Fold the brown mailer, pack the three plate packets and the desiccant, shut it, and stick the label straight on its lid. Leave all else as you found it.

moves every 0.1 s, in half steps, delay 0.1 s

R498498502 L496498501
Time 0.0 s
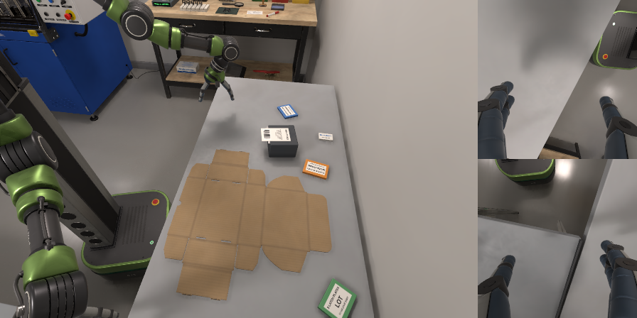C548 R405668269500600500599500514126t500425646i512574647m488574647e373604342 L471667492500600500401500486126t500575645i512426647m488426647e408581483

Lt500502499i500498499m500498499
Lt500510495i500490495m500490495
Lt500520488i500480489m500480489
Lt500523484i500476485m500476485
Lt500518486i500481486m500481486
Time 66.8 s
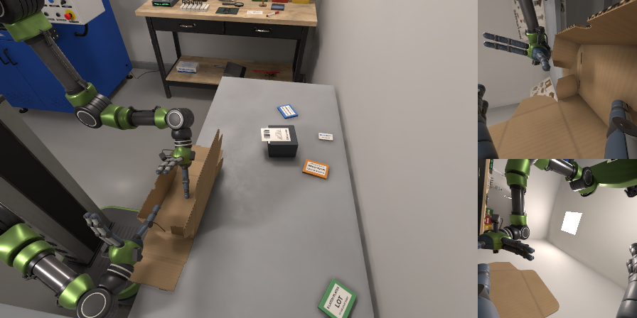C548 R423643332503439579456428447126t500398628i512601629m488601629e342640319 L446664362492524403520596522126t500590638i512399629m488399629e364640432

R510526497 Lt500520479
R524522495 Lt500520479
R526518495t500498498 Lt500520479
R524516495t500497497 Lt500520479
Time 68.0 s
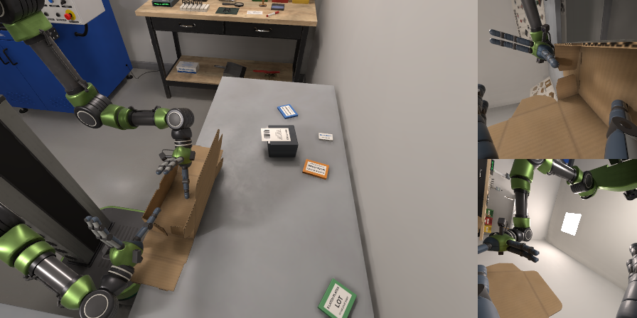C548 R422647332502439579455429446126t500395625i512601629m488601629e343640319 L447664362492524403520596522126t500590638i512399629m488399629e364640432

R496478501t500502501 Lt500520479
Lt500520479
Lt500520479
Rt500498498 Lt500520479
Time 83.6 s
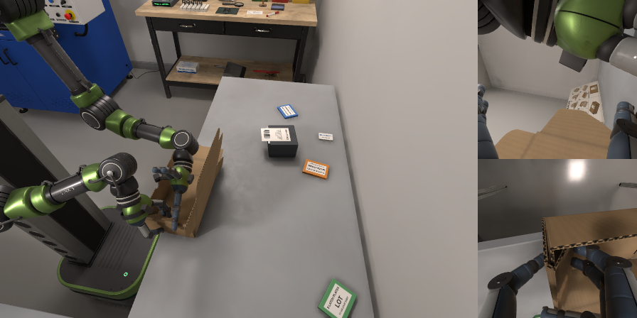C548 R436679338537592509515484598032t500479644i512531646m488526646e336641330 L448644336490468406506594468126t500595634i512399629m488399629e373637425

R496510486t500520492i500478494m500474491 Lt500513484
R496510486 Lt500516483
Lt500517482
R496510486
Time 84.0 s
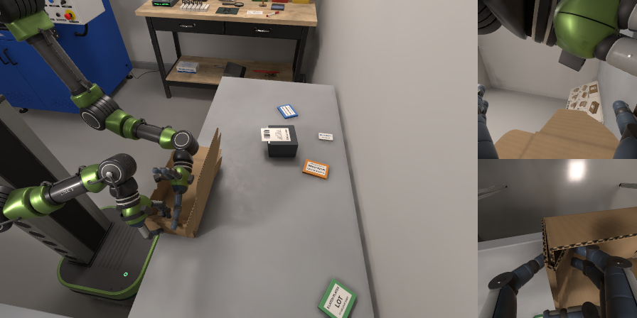C548 R436679338537592509515484598032t500480643i512531646m488526646e336641330 L448645336490468406506594468126t500590635i512399629m488399629e373637426

R496510486 Lt500521481
R496510484 Lt500523479
R496512484 Lt500523477
Lt500520478
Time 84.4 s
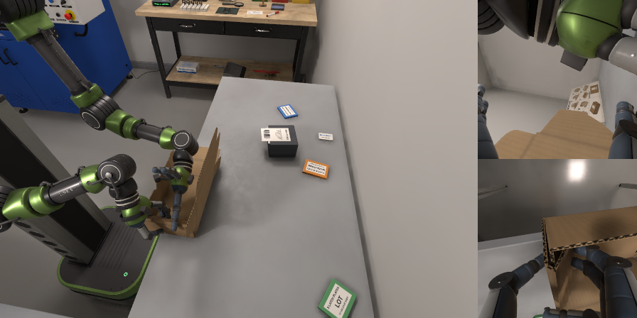C548 R436679337537592510514484598031t500480643i512531646m488526646e336641330 L448644335490467406506594467126t500596634i512399629m488399629e373637425

R496512484t500518493i500477493m500472490 Lt500518480
Rt500520491i500478495m500476493
Lt500515482
Lt500514484
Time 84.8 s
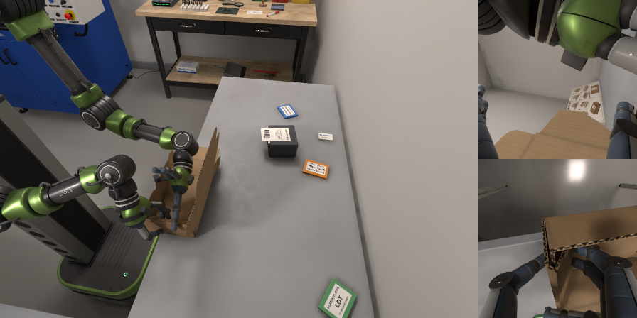C548 R436679337537592510514484598031t500481643i512531646m488527646e335641329 L448644335490467406506594466126t500595634i512399629m488399629e373637425

Lt500513484
Lt500513485
Lt500516482
L498516500t500518483
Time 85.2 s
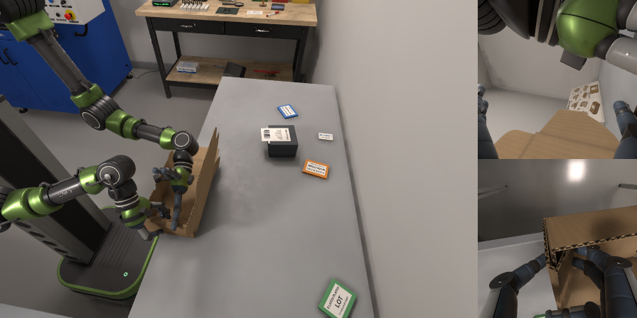C548 R436679337537592510514484598031t500481643i512532646m488528646e335641329 L448645335490467406506594467126t500590635i512399629m488399629e373637425

L498514500t500520480
L498508500t500519480
L498504500t500519480
L498502502t500516482
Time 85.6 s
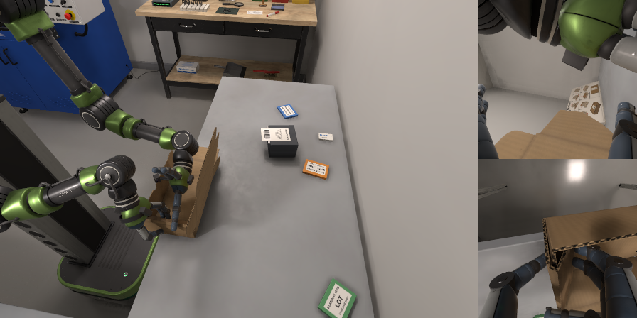C548 R436679337537592510514484598031t500482643i512532646m488528646e335641329 L448644335490467406506594467126t500597632i512399629m488399629e373637425

L499498504t500514483
R496510488 L499496504t500513484
Lt500512485
Lt500512485
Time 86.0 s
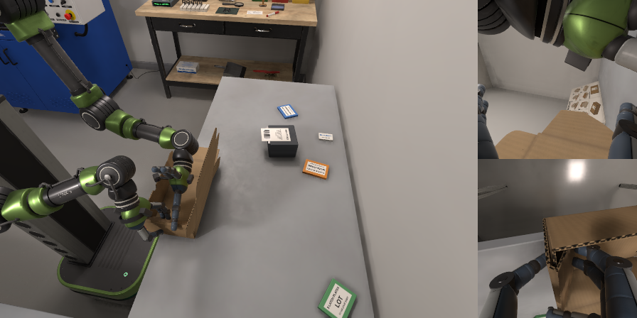C548 R436679336537592510514484598031t500481643i512532646m488527646e335641329 L448643335490468406505594467126t500597633i512399629m488399629e373637425

Lt500513484
Lt500513484
L498500500t500513484
Lt500513484
Lt500513484
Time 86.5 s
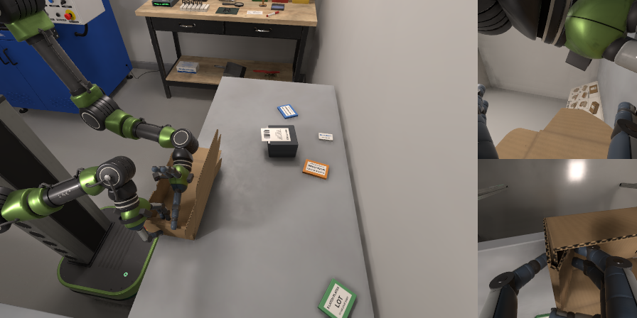C548 R436679336537592510515484598031t500481643i512532646m488527646e335641329 L448643336490469405505595468126t500596633i512399629m488399629e373637426

Lt500513484
Lt500513484
L498496500t500513484
L498484500t500513484
L501474508t500513484
L505464526t500511487
L509462549504500499500t500506493
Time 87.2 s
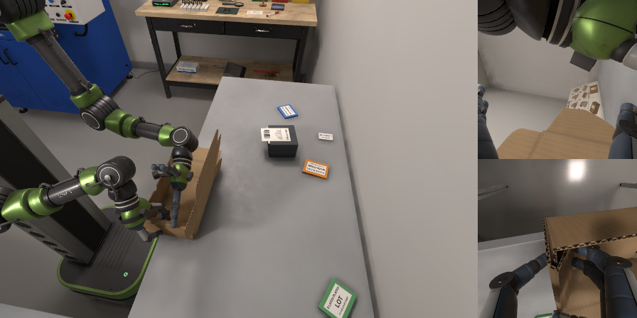C548 R436679336537592510515484598031t500481643i512532646m488527646e335641329 L448641336490470405505595469126t500600630i512399629m488399629e372637426

L510474573512500496500t500500499
L509488585522502495500
L506506588533502492500
L500520579539502491500t500502498
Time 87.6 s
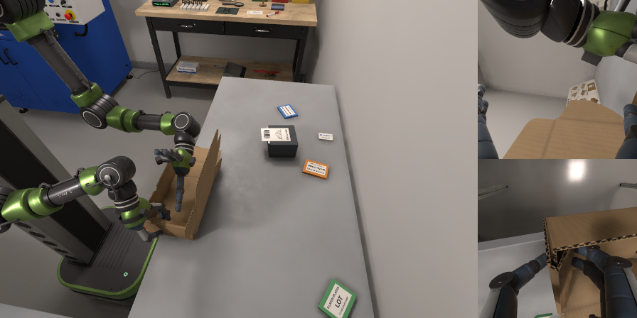C548 R436679336537592510515484598031t500481643i512532646m488527646e335641329 L450637347490477403507597476126t500601628i512399629m488399629e371638429

L496542559545502488500
L489562540547504488500
L486582518547504488500
L484590504543504488500
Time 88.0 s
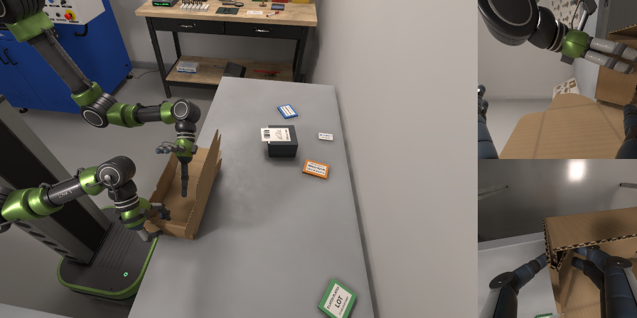C548 R436679336537592510515484598031t500481643i512532646m488527646e335641329 L449645357488501401513599499126t500600629i512399629m488399629e371638431

L486590498535502491500
L487580496523502493500
L494566497514500496500
L496552499
